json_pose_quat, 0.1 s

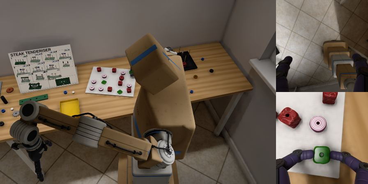R 137 -640 13, 47 -1 -88, -2 -100 0, 29, tips 0 -23 129, 0 22 130. L 482 256 421, 0 0 -100, 0 -100 0, 126, tips 0 75 146, 0 -74 147. Base. Camera 124 649 1336, -2 -64 -77, -100 2 1
{"right": {"position": [0.137, -0.640, 0.013], "rotation": [0.000, 0.970, -0.011, 0.242], "gripper": 0.029, "thumb": [0.000, -0.023, 0.129], "index": [0.000, 0.022, 0.130]}, "left": {"position": [0.482, 0.256, 0.421], "rotation": [0.001, -1.000, 0.000, 0.001], "gripper": 0.126, "thumb": [0.000, 0.075, 0.146], "index": [0.000, -0.074, 0.147]}, "base": [0.000, 0.000, 0.000]}

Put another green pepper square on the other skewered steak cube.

{"right": {"position": [0.133, -0.642, 0.043], "rotation": [0.003, 0.970, -0.022, 0.242], "gripper": 0.014, "thumb": [0.000, -0.020, 0.128], "index": [0.000, 0.017, 0.128]}, "left": {"rotation": [0.001, -1.000, 0.000, 0.002]}}
